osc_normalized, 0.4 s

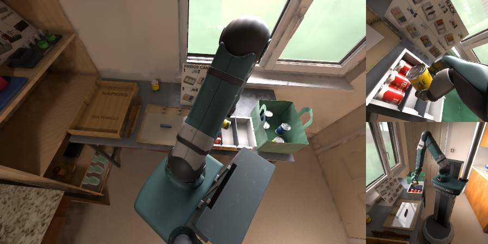R 89 -390 991, -21 14 -97, 33 -92 -20, 47, tips 17 16 125, 21 78 125, 4 78 125. Base. Head -52 58. Camera -18 119 1742, 32 -42 -85, -79 -61 0

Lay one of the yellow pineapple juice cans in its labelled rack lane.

[-0.377, -0.038, -0.207, 0.157, 0.247, 0.432, 0.34, 0.000, 0.000, 0.000, 0.000, 0.000, 0.000, 0.000, 0.000, 0.000, 0.000, 0.000, 0.000, 0.000, 0.000]
